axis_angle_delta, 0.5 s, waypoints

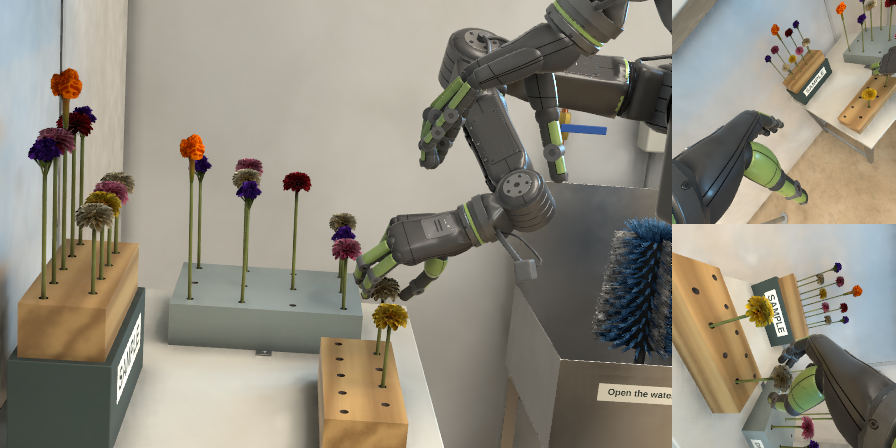R 511 -69 161, 30 -50 -81, 95 21 22, 47, tips 15 15 124, 24 78 126, 6 78 125, -10 41 62, -21 39 56. L 532 336 426, 0 0 -100, -87 50 0, 96, tips 15 12 123, 21 -106 124, 4 -106 125, -13 -107 122, -28 -104 102. Base. Camera 906 1318 631, -21 -94 -26, -98 20 8

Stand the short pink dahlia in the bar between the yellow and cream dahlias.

right position: -0.8 1.2 2.0; gripper: 5.3; thumb: 0.0 -0.3 0.0; index: 0.0 0.3 0.0; middle: 0.0 0.3 0.0; ring: 0.0 0.0 0.3; little: 0.0 0.0 0.3
left position: 0.0 -0.1 0.0; rotation: -0.18 0.16 0.97 0.9
base: 0.0 0.0 0.0
